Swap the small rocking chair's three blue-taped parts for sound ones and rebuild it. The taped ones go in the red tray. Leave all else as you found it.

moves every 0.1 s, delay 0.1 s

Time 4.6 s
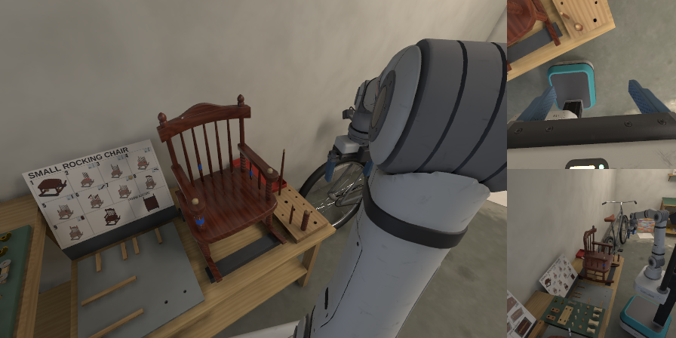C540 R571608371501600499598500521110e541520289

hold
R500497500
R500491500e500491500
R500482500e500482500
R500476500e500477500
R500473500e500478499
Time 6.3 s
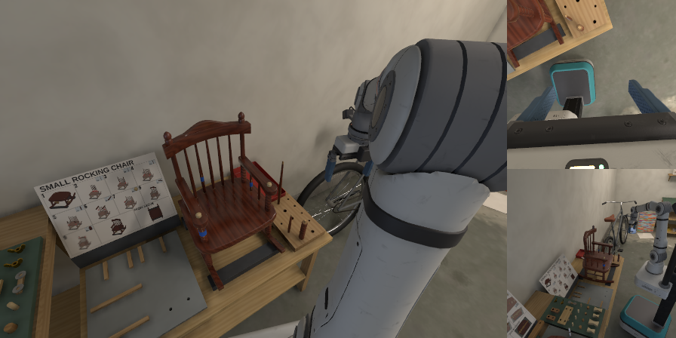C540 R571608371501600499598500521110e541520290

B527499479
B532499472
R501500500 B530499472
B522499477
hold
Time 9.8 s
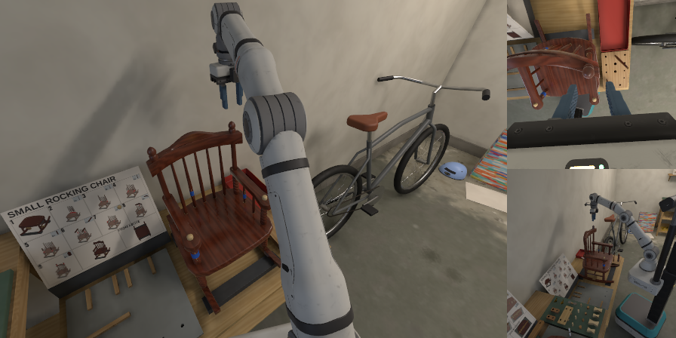C540 R486579422501600499582499557042e513548338

hold
hold
hold
hold
hold
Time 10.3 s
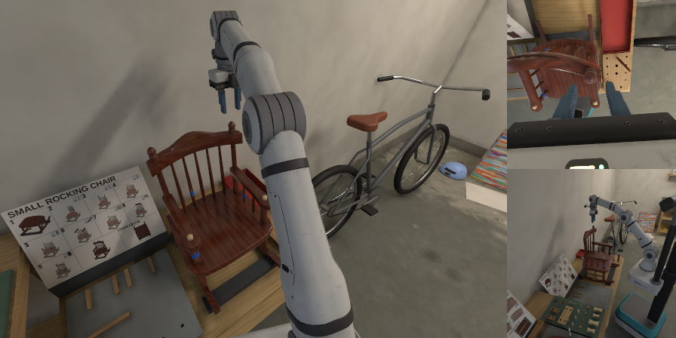C540 R485581422500600500582500558042e513548338

R500508499
R500518498
R500525497
R500527498
R500526499
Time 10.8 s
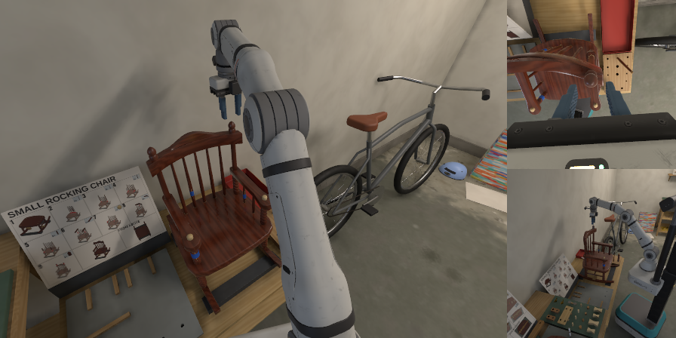C540 R485589422501600500582500558042e514545335

R500523499
R500519499
R500514500
R500508500
hold
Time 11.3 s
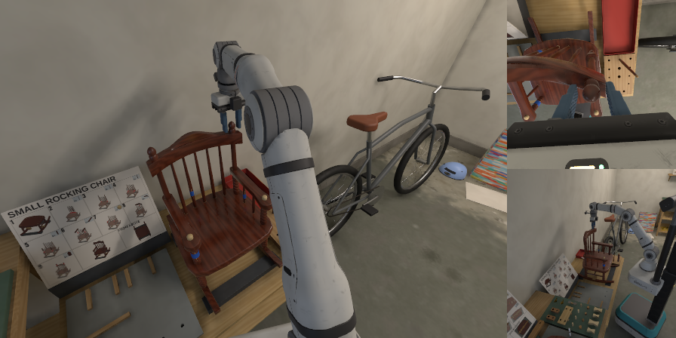C540 R485599422501600500582500558042e514544334

hold
hold
R500500500500500500460
R500499500500500500460
R500499500500500500460
R500500500500500500465
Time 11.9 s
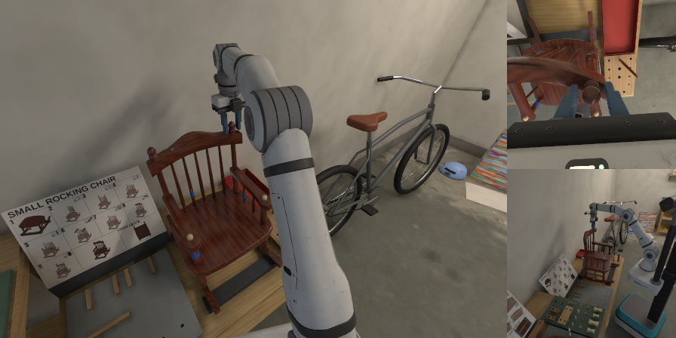C540 R485599422500600500582500558031e514544334

hold
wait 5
R501500501
R504500503499500501500
R506500504499500502500
R507501505499500503500
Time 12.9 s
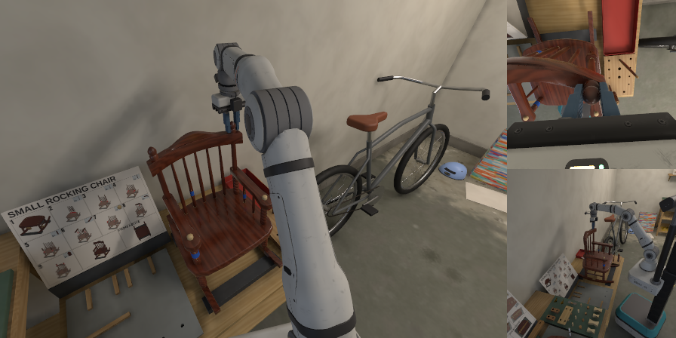C540 R486599423500600499582501558024e515545335

R506499503499500502500
R503495502
R500494500
R497496498501500498500
R495497496502500497500
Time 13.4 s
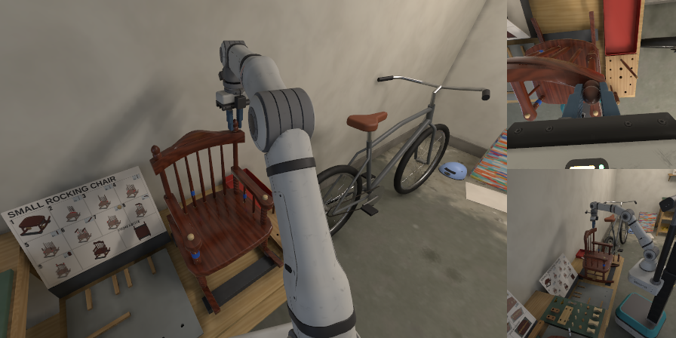C540 R487598423497600497582504558024e515545336

R493498495502500498500
R495499496501500499500
R497500498
hold
hold
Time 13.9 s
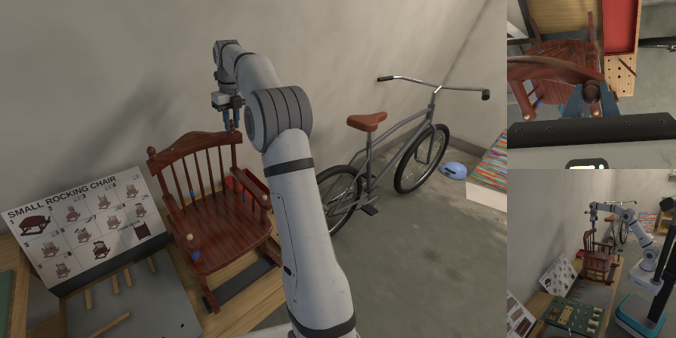C540 R485598422500600499582500558024e514544334

hold
R501492500
R498483500
R487477501501500500500
R473477502
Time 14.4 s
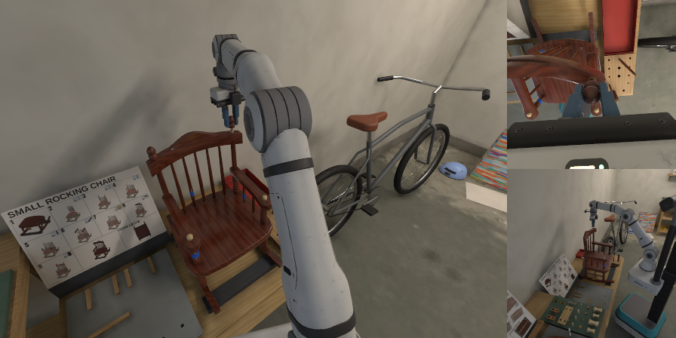C540 R483592422500600500582500558024e512545335

R458485501
R448495498
R444504494501500500500
R444509491
R447512487
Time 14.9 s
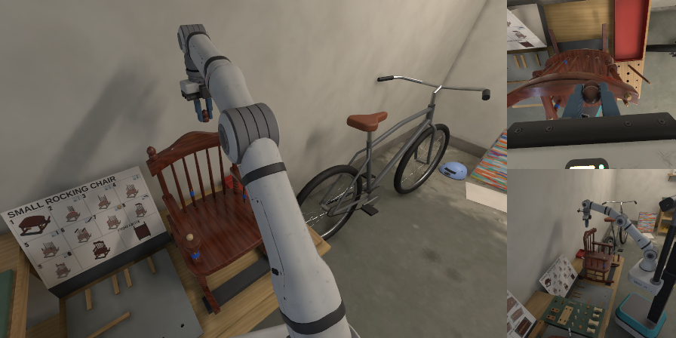C540 R458590420501600501582498558024e499556340

R448516485
R450519482
R452522480
R456524478
R458528476
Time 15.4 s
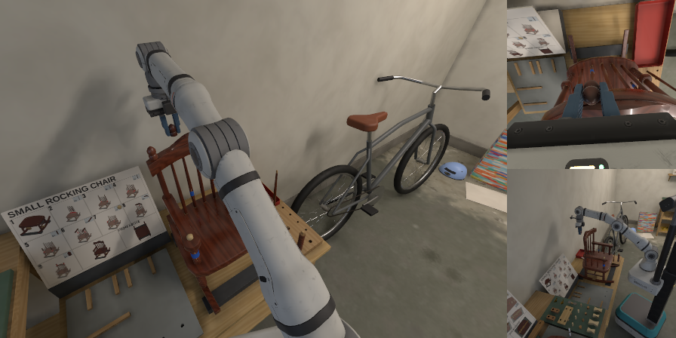C540 R433600411501600502582498558024e486561337

R461530474500500500500
R463533473
R467535472499500500500
R470537471
R474538470
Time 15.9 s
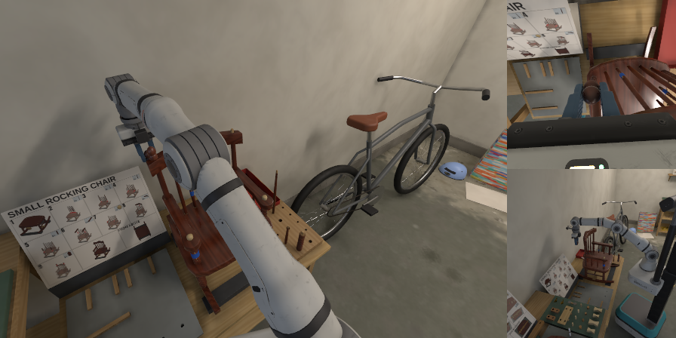C540 R414618396501600501582498558024e478561329

R477540468500500500500
R482541467
R486542467
R491542467500500500500
R495543466
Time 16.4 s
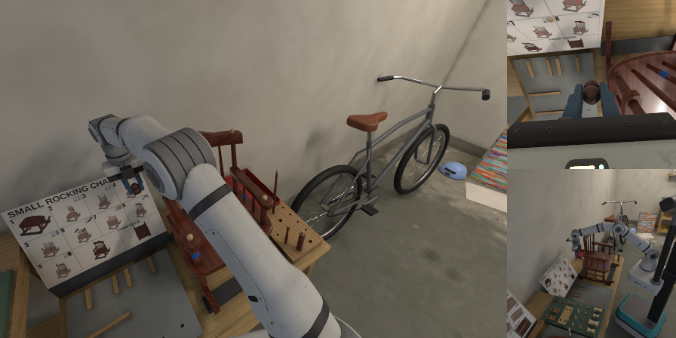C540 R405640380502600501582498558024e473558322

R499544465
R504543465499500500500
R508542465
R511542466
R513542465
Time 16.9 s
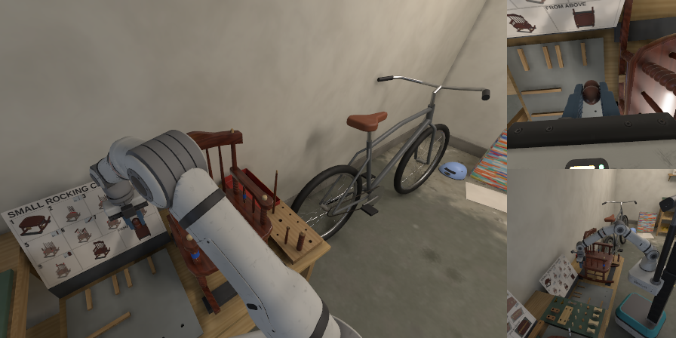C540 R407663362502600500581498558024e471556316

R515541465
R517540466
R517540466
R517541466
R517541465500500501500
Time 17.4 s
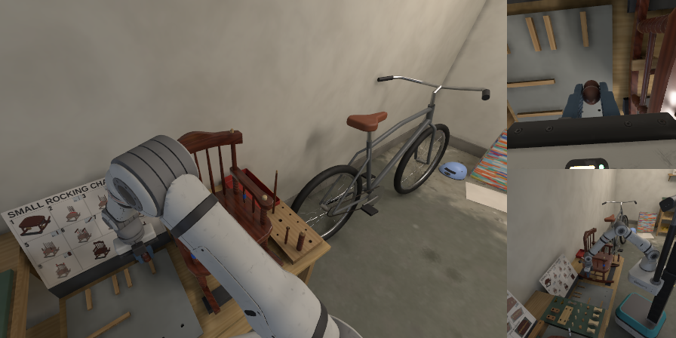C540 R416684344502600500581499558024e467556312

R517541466
R517541467
R517543469
R516543471
R512541479500501500500
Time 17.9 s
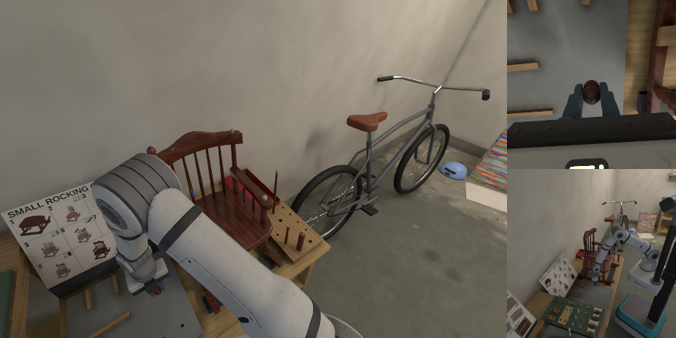C540 R424707328501600500581499558024e460564309

R507537487
R503529495
R501521499
R501514500
R501510500500500500519
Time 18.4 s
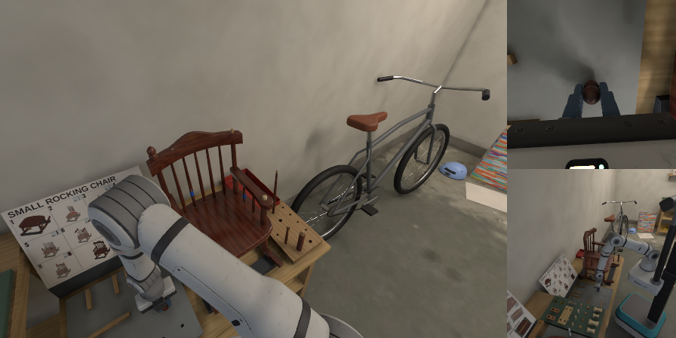C540 R426721324501600500582499558024e454575311

R500506500
hold
hold
hold
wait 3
R500489500
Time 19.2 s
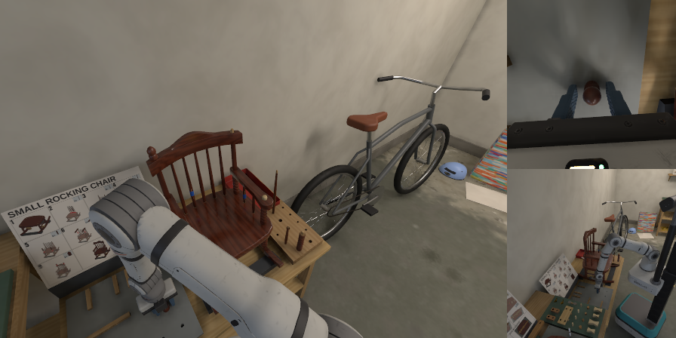C540 R426722324501600500582499558043e453576311

R500477500
R499466501
R498462503
R492457511
R488454519
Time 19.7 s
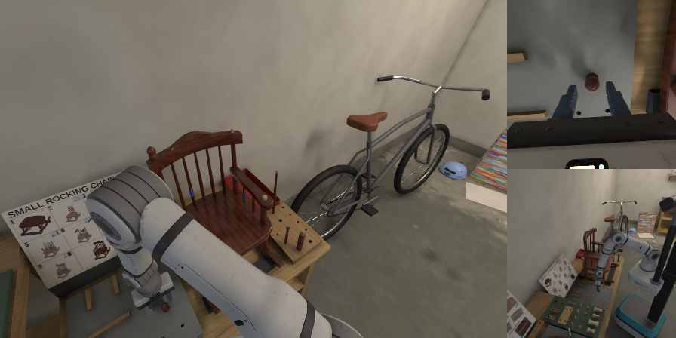C540 R426708325501600500582499558043e460563308

R484454525
R483456527
R482457529
R482457530500499500500
R482457529
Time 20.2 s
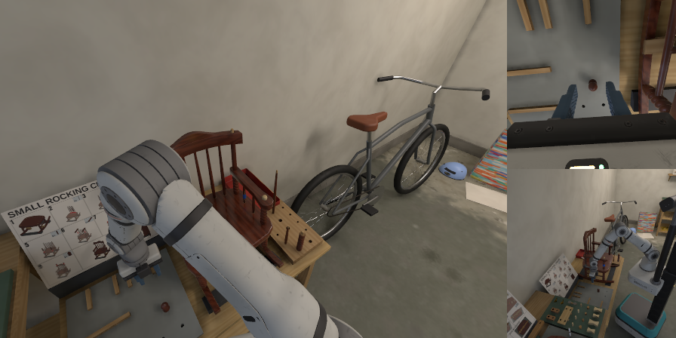C540 R417684339501600500582499558043e468554309

R482457529
R482458529
R483457530
R484457530
R485456529
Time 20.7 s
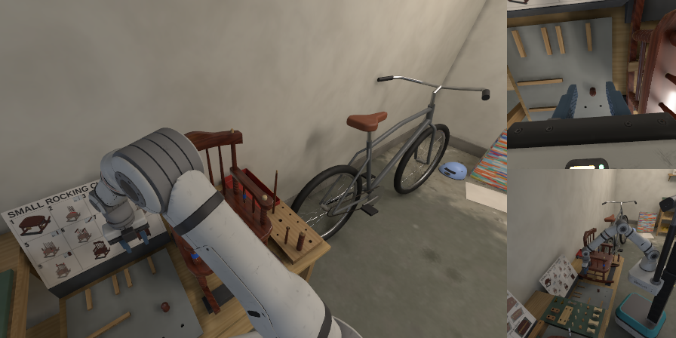C540 R408662354501600500581499558043e472552312

R487456529500500499500
R490455529
R492454529
R495453529
R499454528
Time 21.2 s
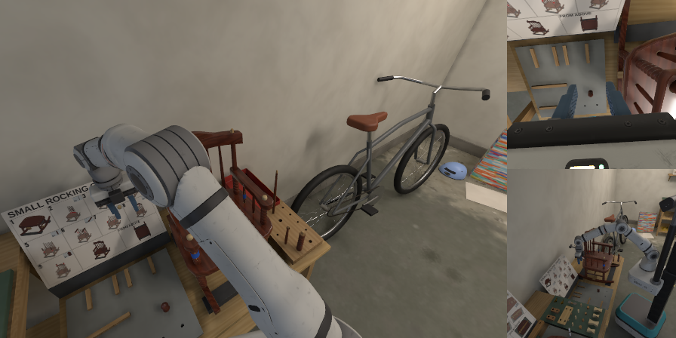C540 R403638369502600500582498558043e473554316

R503454527
R508453527
R512453526500499500500
R516454524
R520455521
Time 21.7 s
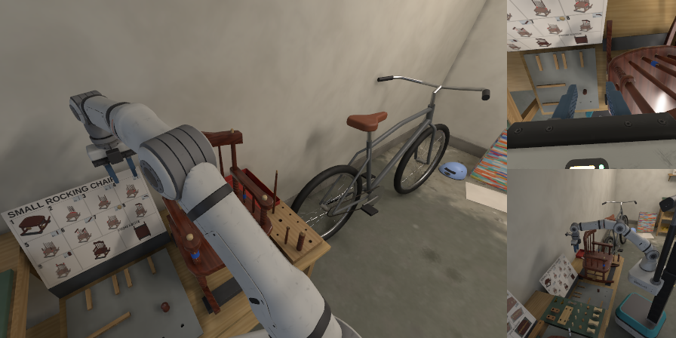C540 R406614383502600500581499558043e476556323

R526455515501500501500
R530456509
R535458500
R536465492499501499500
R533485487
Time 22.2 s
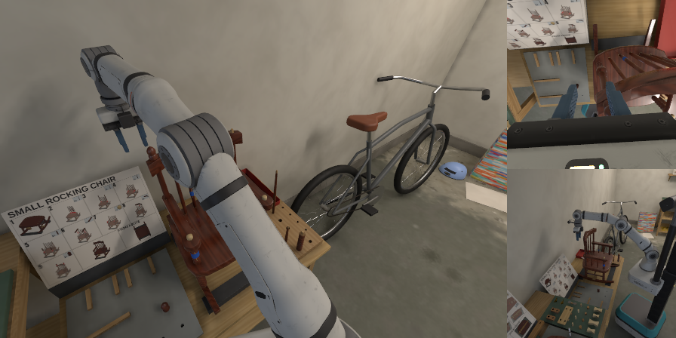C540 R421591388501600501581499558043e486547321

R526506485
R514521491
R505524496500500500500
R500522500
R500515500
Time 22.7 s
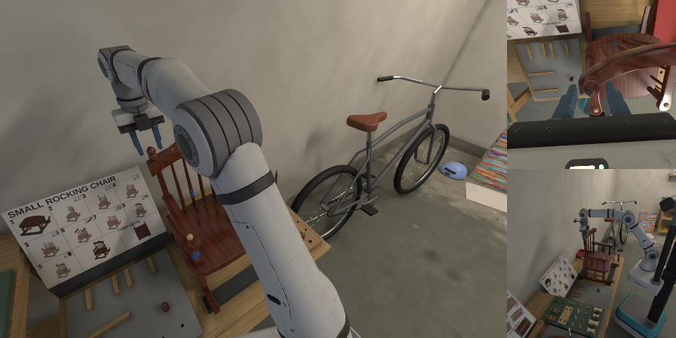C540 R430597383501600500582499558043e493539315

R500508499
hold
R500500500
hold
hold
hold
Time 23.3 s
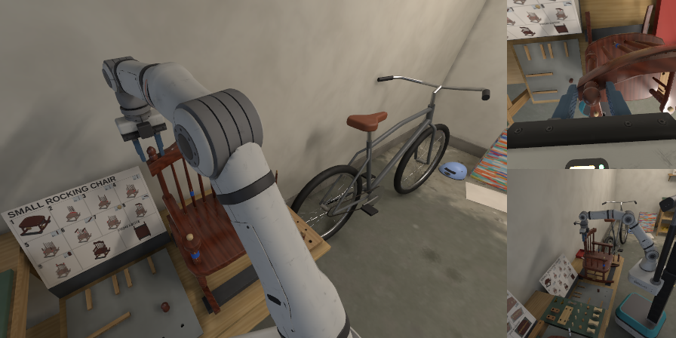C540 R430600383501600500582499558043e493539315

R500500499500500500460
R501499499500500500460
R501499500500500500460
hold
R500500500
hold
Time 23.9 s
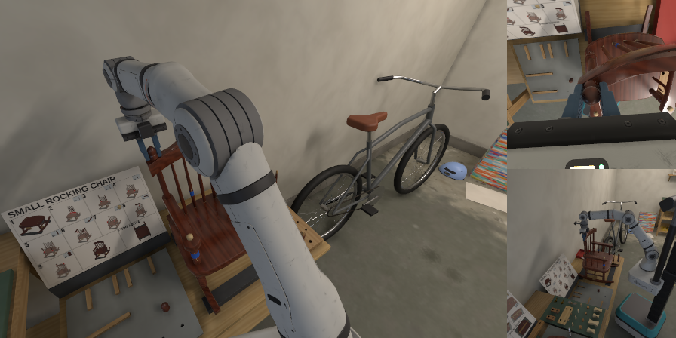C540 R430600383501600500582499558024e493539315

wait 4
R499500499
R496500496501500499500
R494500494502500498500
R494501494502500497500
R496499496
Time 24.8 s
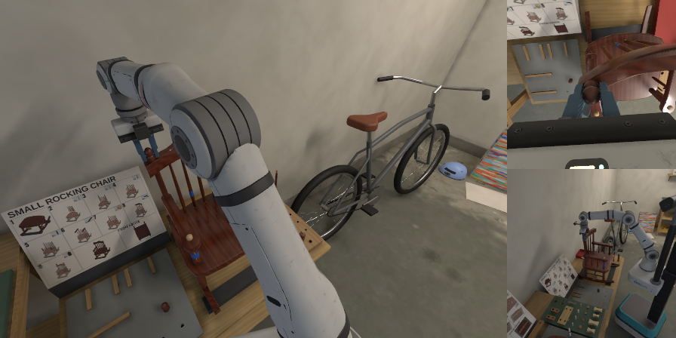C540 R428600382504600502582495558024e491539314

R497495497
R499493499
R501494501499500502500
R504497503498500503500
R506499504498500503500
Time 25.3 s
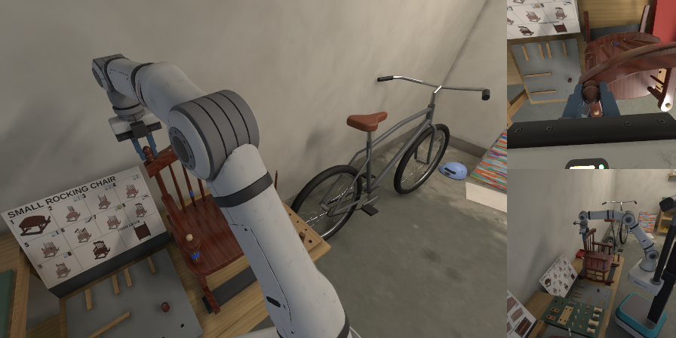C540 R429598382503600501582497558024e492539314

R506499504
hold
hold
hold
R500491500
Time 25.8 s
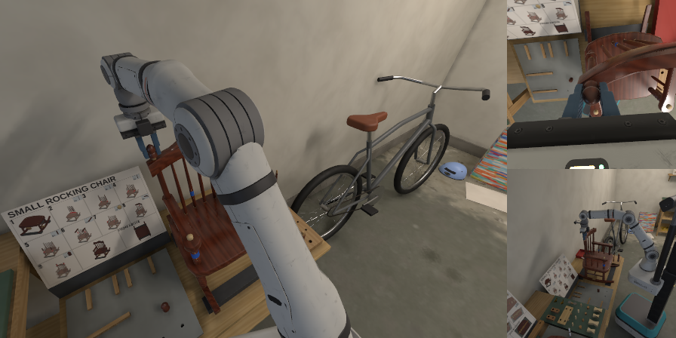C540 R430598383501600500582499558024e493539315

R498484500
R487487499
R473498498
R463517497499499500500
R461533495
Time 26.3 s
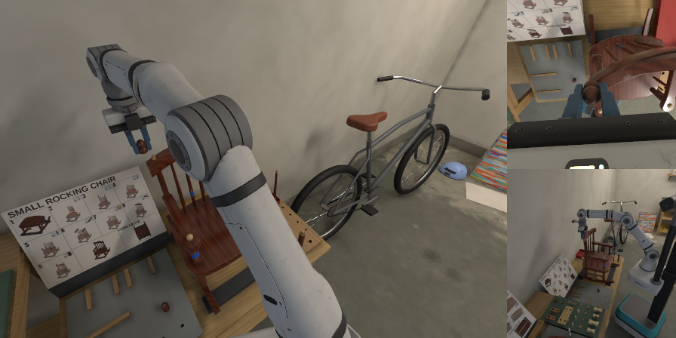C540 R421596382502600500581499558024e486544317

R464543493
R468546491
R474549489500500500500
R478551487
R484552485
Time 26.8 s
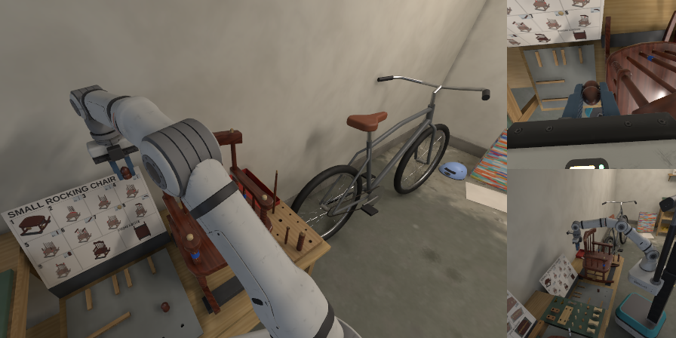C540 R405620377502600499581499558024e476553319

R489552483
R495552481
R499552479
R503552477
R506551476
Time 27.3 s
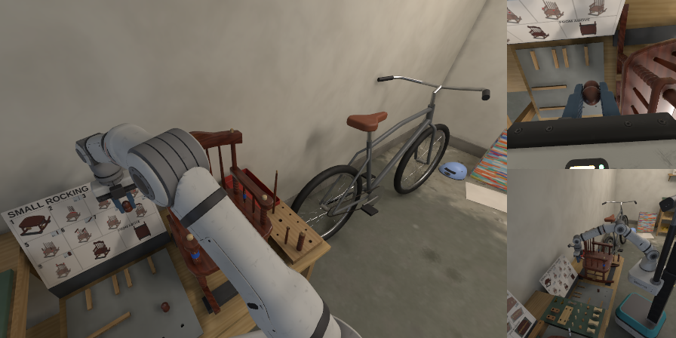C540 R403648367502600500581499559024e472555316

R509550475
R511550476
R511549475
R511549475501501501500
R512549475
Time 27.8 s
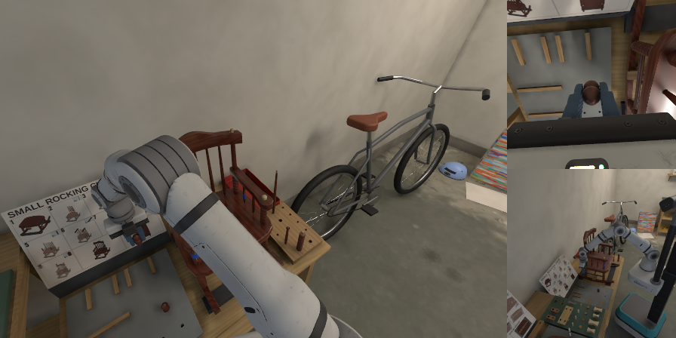C540 R408674354501600500581499558024e468558314

R513549475
R513549474
R513549474
R513549476
R511549478
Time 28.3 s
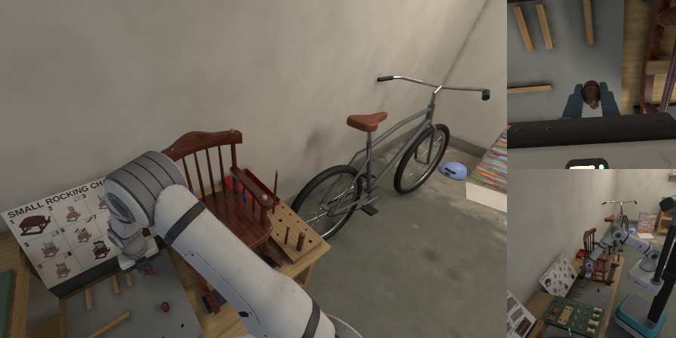C540 R414700341501600500581499558024e461566314

R508546484
R506541490
R503531496
R501522499
R500515500
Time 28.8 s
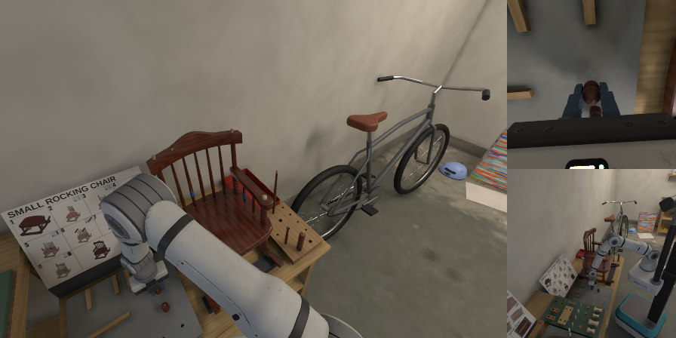C540 R417719337501600500581499558024e454579316

R500511500500500500519
R500506500
hold
hold
hold
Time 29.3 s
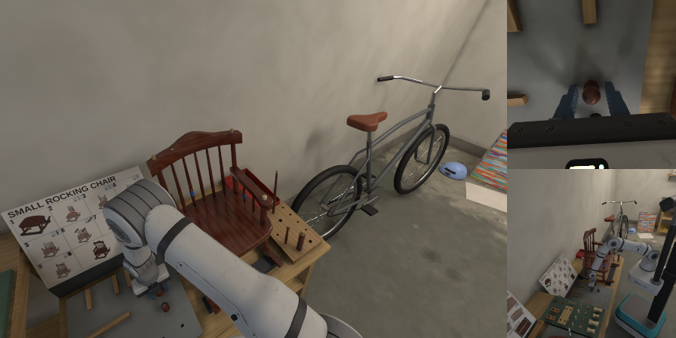C540 R417722337501600500581499558043e453581316

hold
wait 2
R500489500
R500477500500500500508
R499466501500501500500
R498462504500502500500
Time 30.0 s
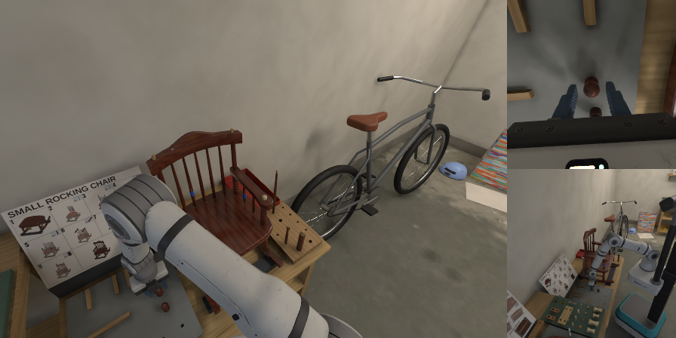C540 R417714337501600500582499558048e456575315

R494458513500507500500
R491456522500512500500
R489456529500515500500
R488457532499516500500
R488458533499515500500
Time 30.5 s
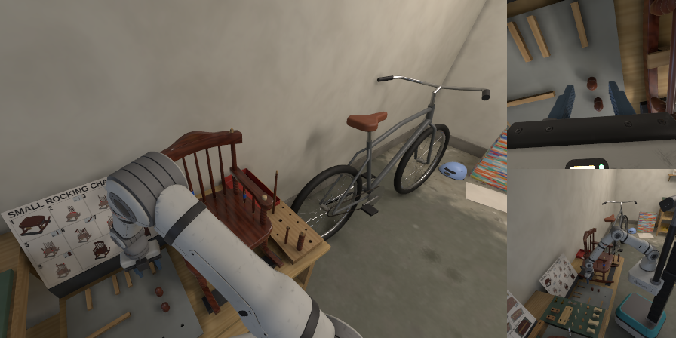C540 R412692348500600500592500540051e464564316

R488459534500515499500
R489459534500514499500
R489459534500513500500
R489458534500512500500
R489459534500512499500
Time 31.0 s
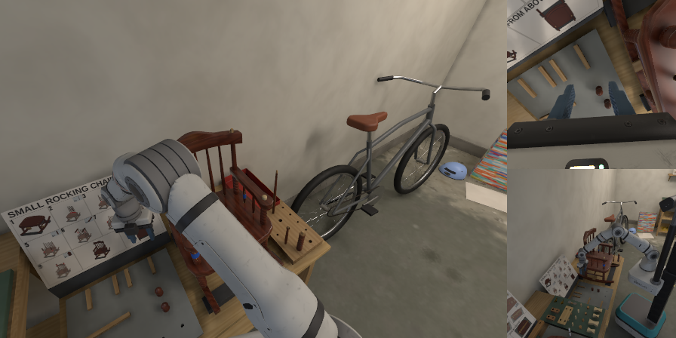C540 R406670366501600500599499516051e468561320

R490459534500512499500
R492458534500513500500
R494456533501513500500
R495456531501513500500
R499456530500514500500
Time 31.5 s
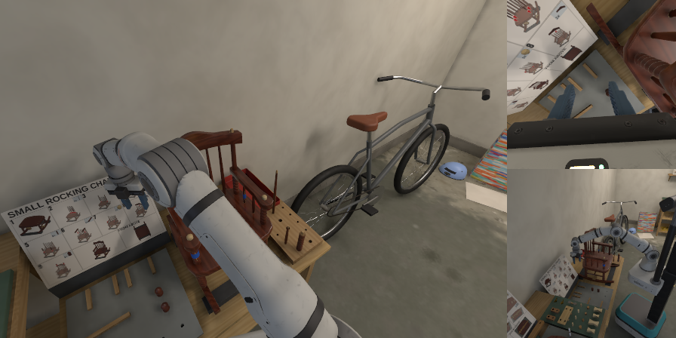C540 R402648383502600500600498493051e470565325

R503455529500514500500
R508454527500514499500
R511453524500514499500
R516453521500514500500
R521453518500514500500
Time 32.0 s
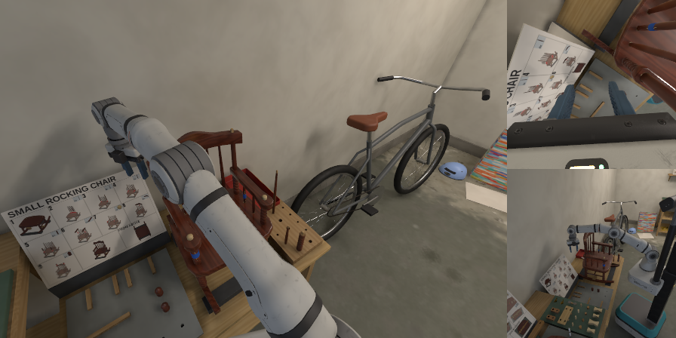C540 R407624396502600499594498467051e472570332

R526454515500513500500
R529456513500512500500
R533458512500513500500
R537461511500514499500
R541465511500515499500
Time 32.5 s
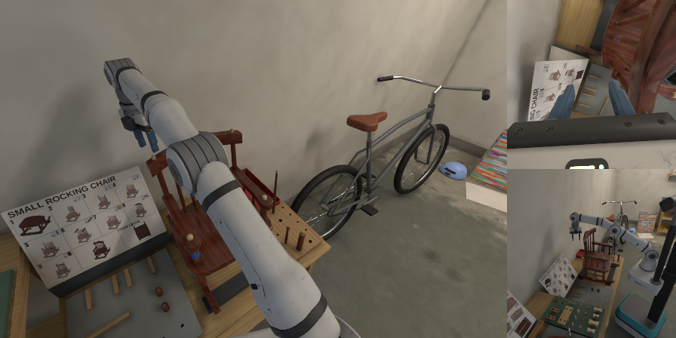C540 R423601403502600499584498445051e480565335

R544470511500515500500
R548476511500516500500
R550484510500518499500
R546499508499517499500
R538513505499514499500
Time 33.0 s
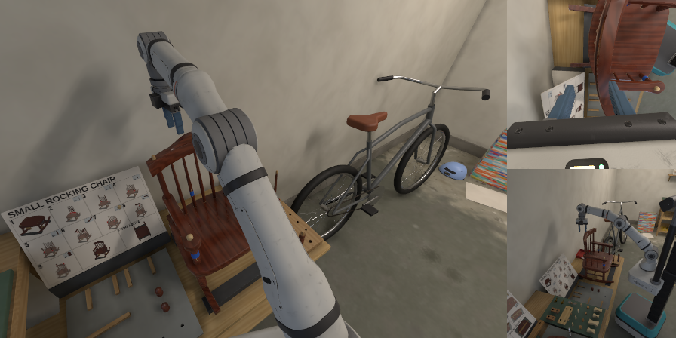C540 R447591409502600498564497423051e494552333

R523527503500508499500
R509533501
R501532500
R500526500500500500500
R500520499
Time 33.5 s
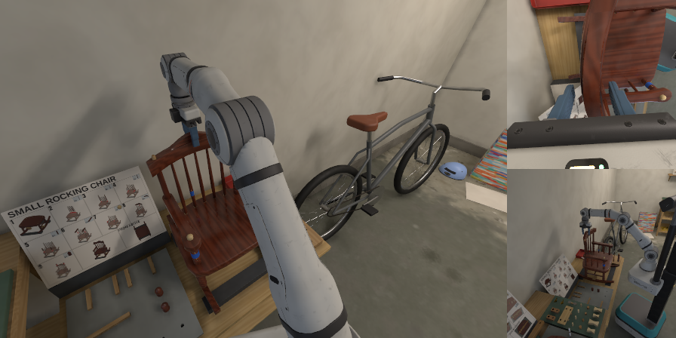C540 R453606410503600498558497419051e498548331

R500515499
R500508499
R500503500
hold
hold
R500499500500500500460
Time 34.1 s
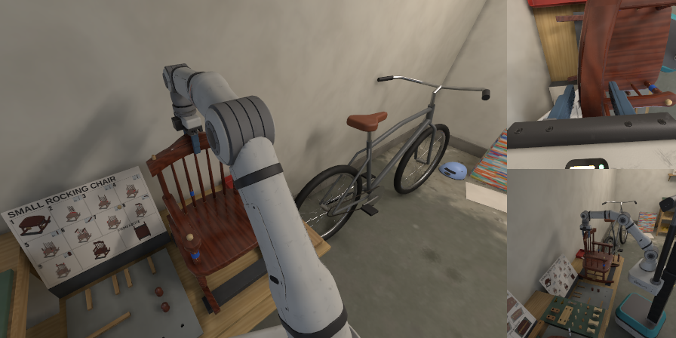C540 R453610409503600498558497419051e499548331

R500499500500500500460
R500500500500500500460
R500500500500500500460
R500500500500500500460
hold
hold
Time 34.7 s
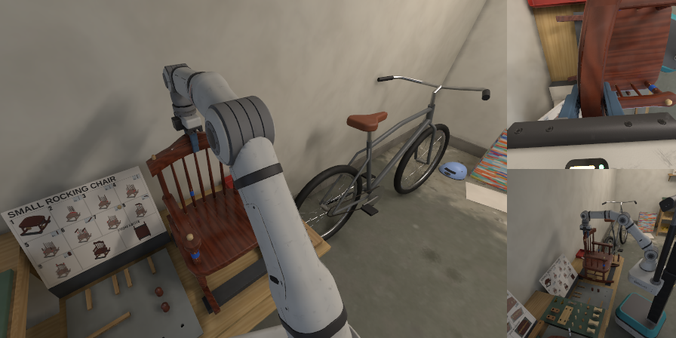C540 R452610410503600498558497419031e498548331

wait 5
R500497499501500501500
R501493499502501502500
R501486499
R501479499
R500475500
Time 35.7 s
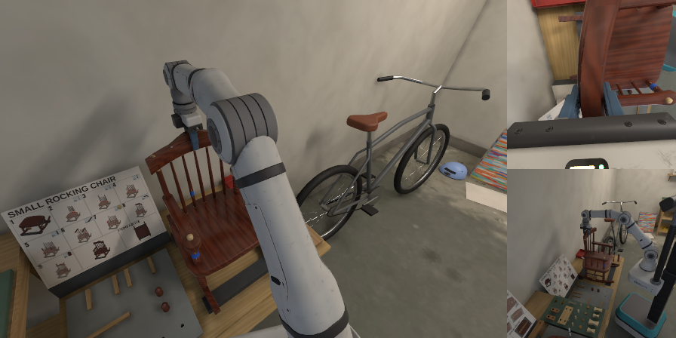C540 R453606409501600500558499418031e500546330

R500473500
R500473499
R500475499
R500482499
R500491500
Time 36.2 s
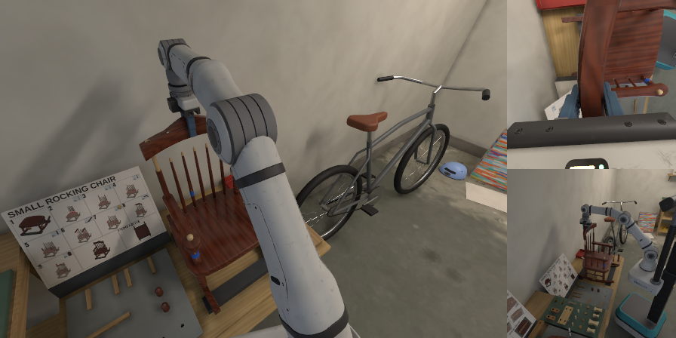C540 R453593409501600500558499418031e499546330

hold
hold
hold
hold
R490496496501497500500
R478494491501494500500
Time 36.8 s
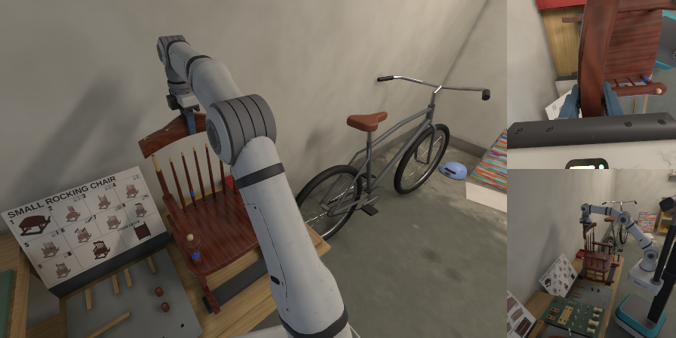C540 R451593409501600500559499419031e498547330

R464496484500491500500
R456501480500489500500
R453509478500487500500
R453516475500487500500
R456523474500487501500
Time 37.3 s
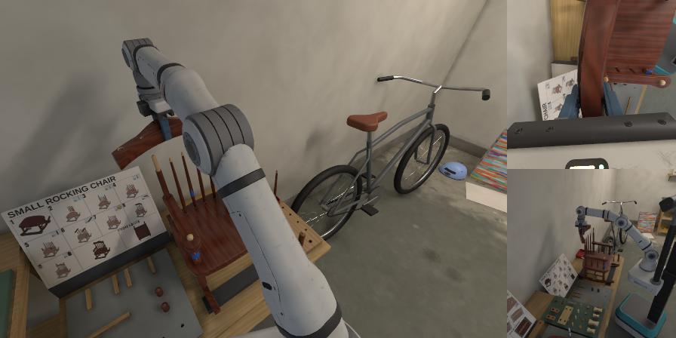C540 R430596399501600501574500432031e488551328

R460527474500487501500
R464531472500487501500
R468534470500487500500
R472535468500487500500
R476536467500486500500
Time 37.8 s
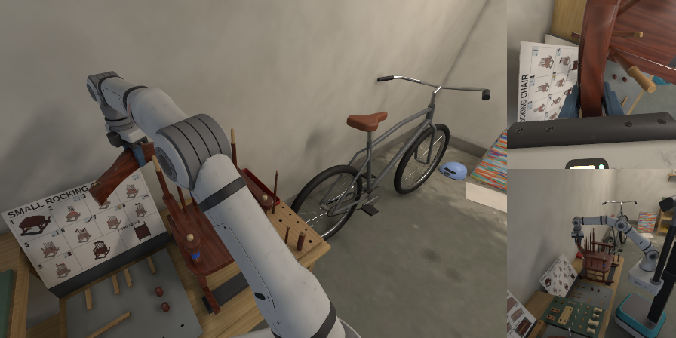C540 R411613384501600501588500452031e480552321

R480537465500486500500
R484538464500486500500
R488539463500487500500
R491539462500487500500
R493539462500487500500
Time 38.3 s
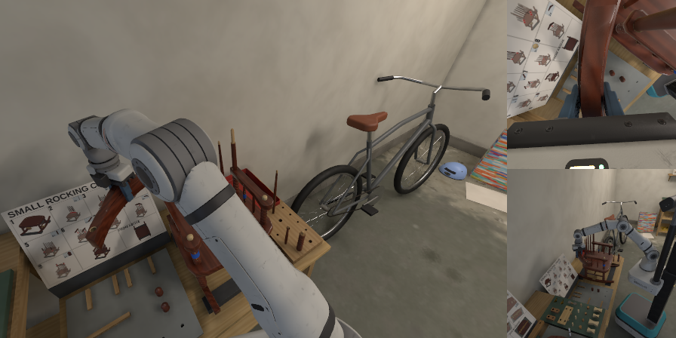C540 R403634366500600501597500475031e476549313

R494538461500487500500
R495539461500487500500
R495539462499487500500
R495540462499488499500
R495540462499488500500
